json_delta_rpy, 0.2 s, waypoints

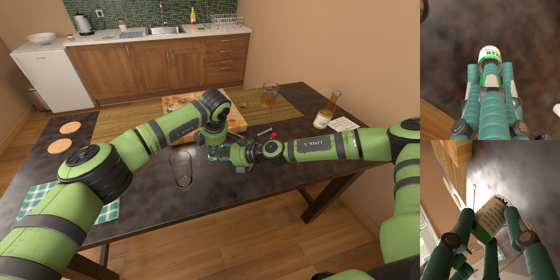R 546 -165 104, 61 61 -52, -14 -56 -82, 36. L 541 -150 152, 27 -7 -96, 95 -17 28, 20. Camera 129 -22 607, 69 -20 -69, -27 -96 0

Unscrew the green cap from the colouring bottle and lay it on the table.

{"right": {"position": {"x": -1.0, "y": 0.2, "z": -1.1}, "rotation": {"roll": 0.9, "pitch": -0.5, "yaw": -3.5}, "grip": 0.31}, "left": {"position": {"x": 0.1, "y": 0.2, "z": 0.4}, "rotation": {"roll": -6.9, "pitch": 4.1, "yaw": 28.8}, "grip": 0.12}}
